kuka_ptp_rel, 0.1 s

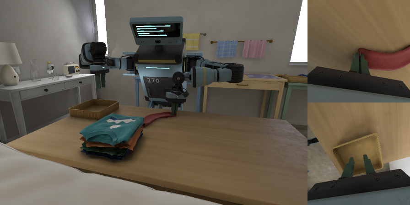R joints 129 47 -78 102 97 -105 -28, 516 -244 174, 0 -1 -100, 100 -10 0, 28. L joints 118 49 -94 128 80 -81 -68, 418 170 15, 6 -8 -100, 53 -84 10, 4. Torso joints 300. Base. Camera 1383 343 354, -92 -28 -27, -29 96 0

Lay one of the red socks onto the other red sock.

L: PTP_REL {A1 0.05, A2 -0.06, A3 0.05, A4 -0.01, A5 0.07, A6 -0.06, A7 0.04}
L: GRIP(0.7)
